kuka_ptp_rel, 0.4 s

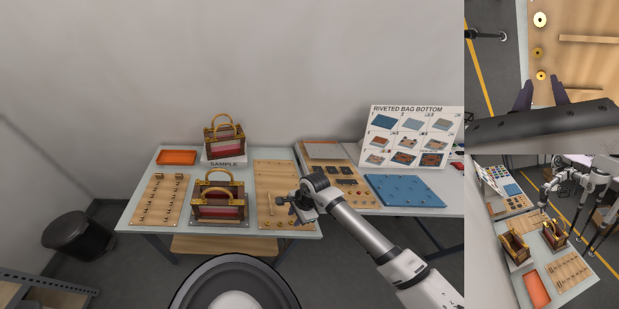R joints 102 82 -100 127 -102 87 -80, 539 -228 45, 0 0 -100, 96 28 0, 34. Torso joints 675. Base. Camera 252 3 664, 72 3 -70, 4 -100 0

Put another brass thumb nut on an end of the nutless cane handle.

PTP_REL {A1 -0.11, A2 0.12, A3 -1.06, A4 -0.18, A5 -0.54, A6 -0.96, A7 -4.55}
